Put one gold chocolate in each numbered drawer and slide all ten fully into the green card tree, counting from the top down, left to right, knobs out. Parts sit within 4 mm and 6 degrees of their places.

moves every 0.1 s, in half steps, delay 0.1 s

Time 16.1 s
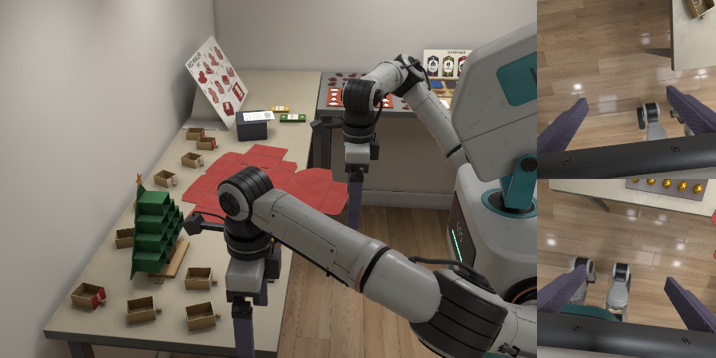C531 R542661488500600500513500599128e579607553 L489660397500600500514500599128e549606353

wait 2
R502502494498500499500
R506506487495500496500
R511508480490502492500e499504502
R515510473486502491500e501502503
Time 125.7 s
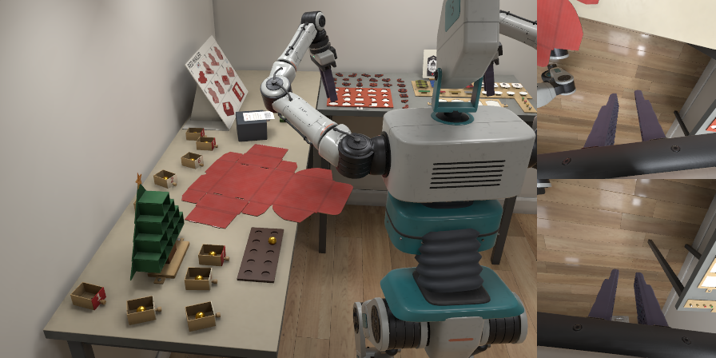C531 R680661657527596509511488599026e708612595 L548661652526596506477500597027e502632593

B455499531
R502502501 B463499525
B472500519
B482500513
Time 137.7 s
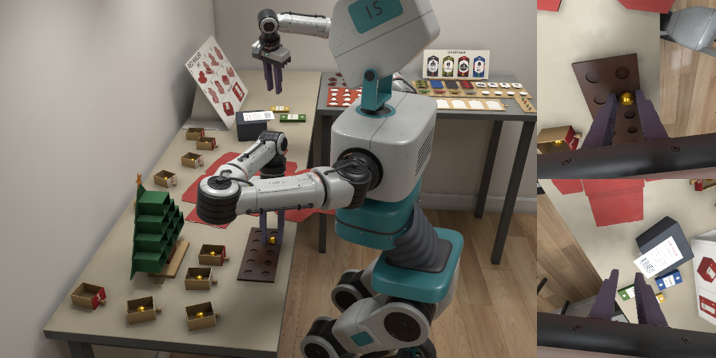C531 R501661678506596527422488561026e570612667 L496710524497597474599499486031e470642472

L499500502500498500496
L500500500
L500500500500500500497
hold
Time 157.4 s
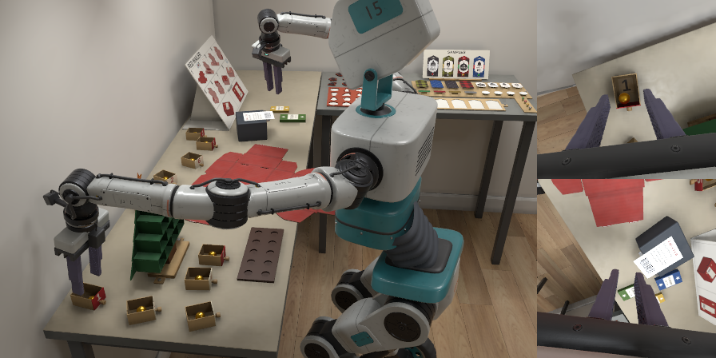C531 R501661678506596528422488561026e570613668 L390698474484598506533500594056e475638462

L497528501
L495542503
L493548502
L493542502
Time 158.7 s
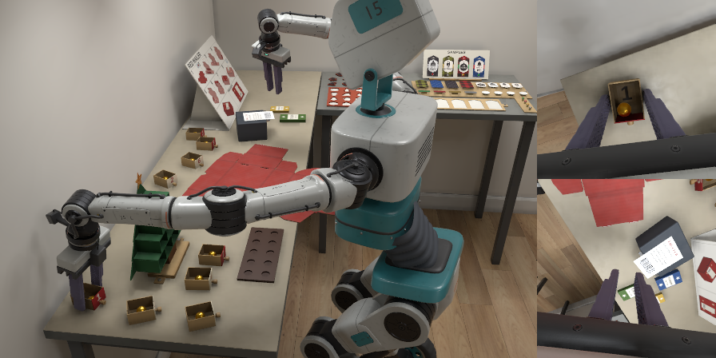C531 R501661678506596527422488561026e570613668 L388710475483598506533500594055e474643463

L500500500500500500497
hold
L500500500500500500497
hold
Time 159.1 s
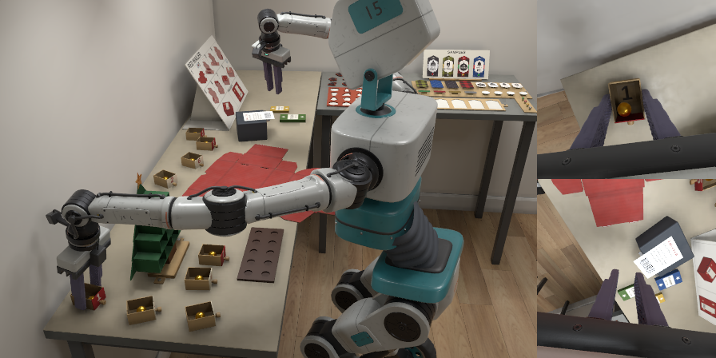C531 R501661678506596527422488561026e570613668 L388710475483598506533500594046e474643463

L500500500500500500497
hold
R498502499500500500524 L500498500
R494510492497502501500 L500494500500500500496
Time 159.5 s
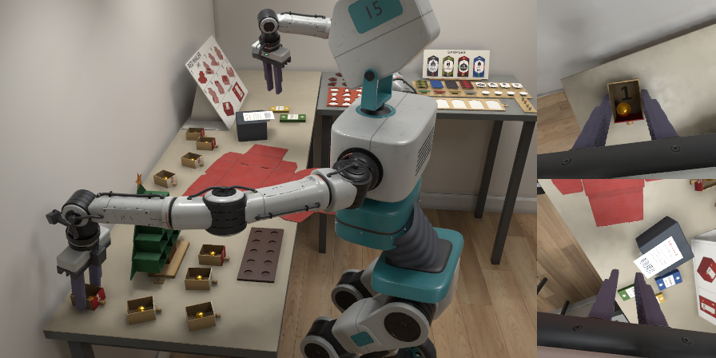C531 R501661678506596527422488561026e570613668 L388710475483598506533500594045e474643463

R489522482495506503500 L500488500500500500509
R481540464492512504500 L502480501
R471556448488518504500 L506472502
R464568439485522506500e472520497 L513464504
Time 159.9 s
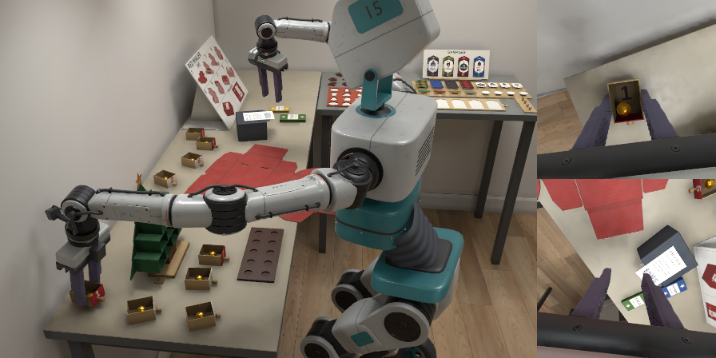C531 R498668672506597523426489566050e568615668 L388707475483598506533500594045e474643463

R462574437485522508500e473522497 L519454506500498500500
R463576435482522509500e473528499 L527442507e516472478
R460574436482522509500e473530499 L533432509501498498500
R462568438485522508500 L540418512501496498500
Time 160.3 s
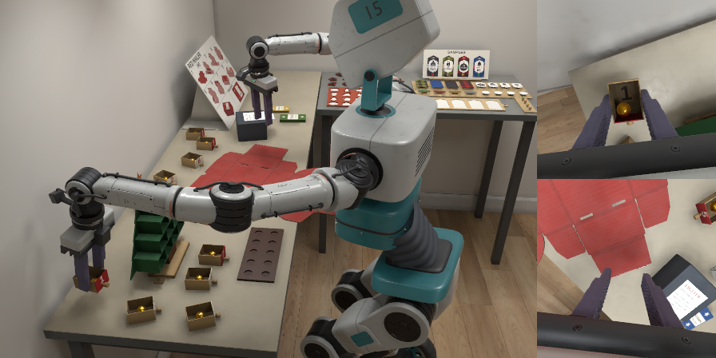C531 R490684658504599510439494579050e561620667 L393696476483598506532500595046e477638459

R467562442487520506500 L547410512
R476546458490514505500 L551404513500498500500
R485528476492508504500 L554402514499496497500
R493512489 L556404517499496497500
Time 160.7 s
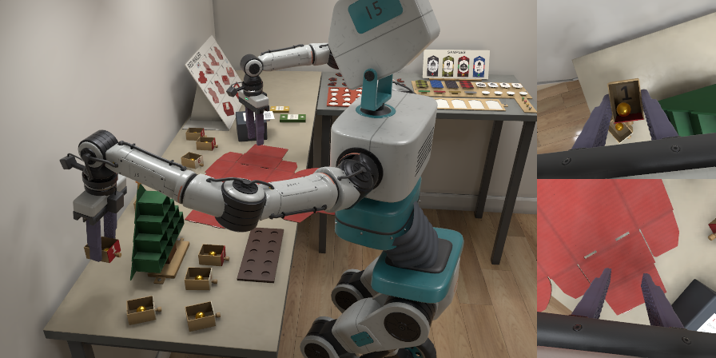C531 R483696648501600501450500586050e555626666 L403676479482598505529500596046e482633454

L556408521501496498500e516468495
R500500500499500502500 L559418526501496498500
R499500502 L562432534501496498500
L566450543
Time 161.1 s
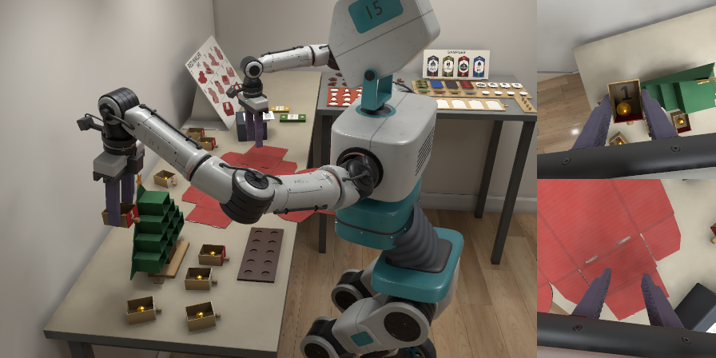C531 R483697647500600500451500587050e555627667 L416657484483598504526500597046e486627452

L569464551501498498500
L574482561501496498500
L578496571501496498500e508494494
L578512575501496498500e506496496
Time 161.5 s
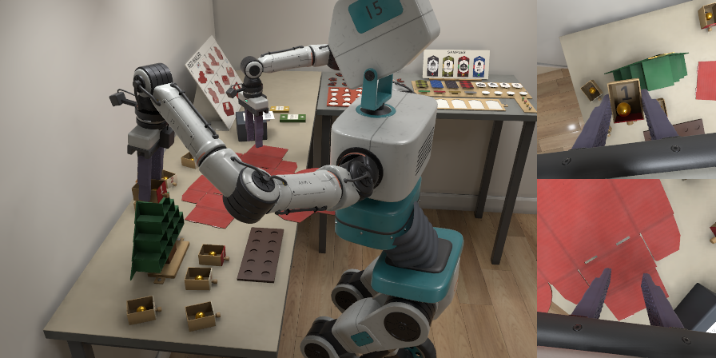C531 R483697647500600500451500587050e555627667 L431650495482598503523501597046e488626450

L577526577501496498500e503498499
L572544575
L565556570503496497500
L555570561503496497500
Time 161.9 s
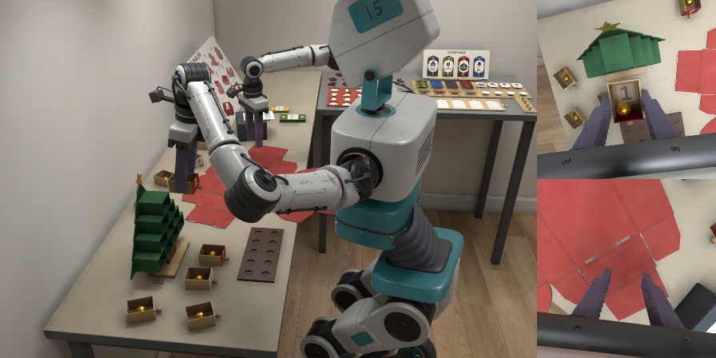C531 R483697647500600500451500587050e555627667 L447657511482598502521502598046e489625450

L547584554503496499500
L538598544503496499500
L530604536e494520498
L522600529501498498500e494514500
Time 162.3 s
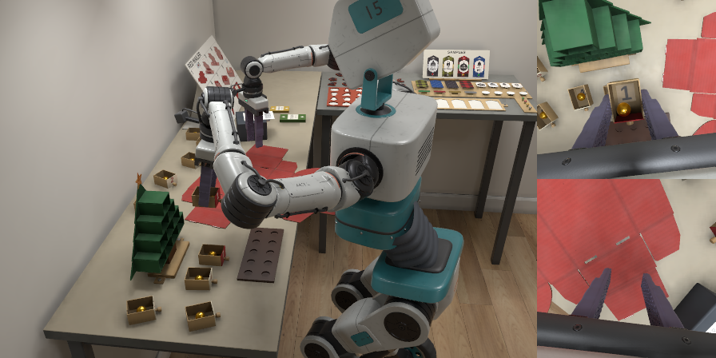C531 R483697647500600500451500587050e555627667 L457676522482598502517501599046e487629450

L520592523501496498500
L517582518
L514570515502498501500
L508554513502498501500
